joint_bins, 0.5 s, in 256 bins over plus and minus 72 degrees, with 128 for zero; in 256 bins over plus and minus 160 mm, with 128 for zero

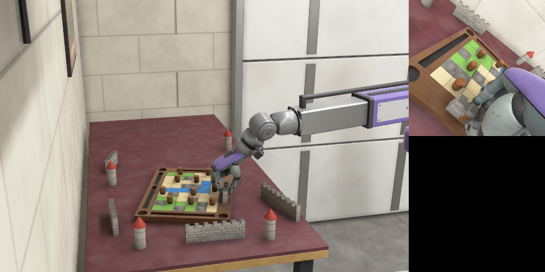R joints -6 87 211 -17 -55 27, 844 51 50, -2 -3 -100, 96 -27 -1, 9, tips 14 34 122, 24 58 122, 6 58 123, -8 29 65, -17 31 56. Torso joints 608. Base. Camera 1203 1351 672, -21 -93 -32, -97 22 -1

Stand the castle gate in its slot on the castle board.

128 128 127 128 128 128 30 127 112 134 129 135 130 128 138 132 128 128 129 128 128 128 128 128 128 128
